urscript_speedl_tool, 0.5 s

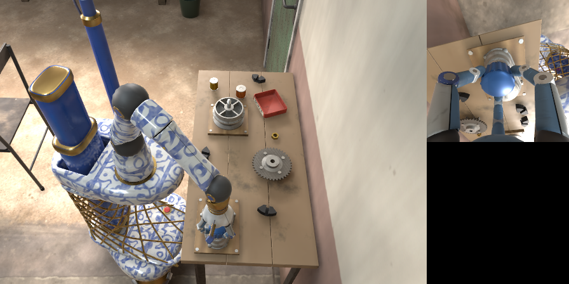R 13 1105 487, 0 100 -1, -71 1 71, 51, tips 0 -33 146, 28 17 146, -29 18 146. Base. Camera 1202, 0 80 60, 100 0 0

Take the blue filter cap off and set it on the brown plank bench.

speedl(in_tool([-0.060, -0.058, -0.092, 0.20, -0.06, 0.33]), a=5)
rq_move(191)
set_thumb([0.000, 0.000, 0.000])
set_index([0.000, 0.000, 0.000])
set_middle([0.000, 0.000, 0.000])
set_base([0.000, 0.000, 0.000])
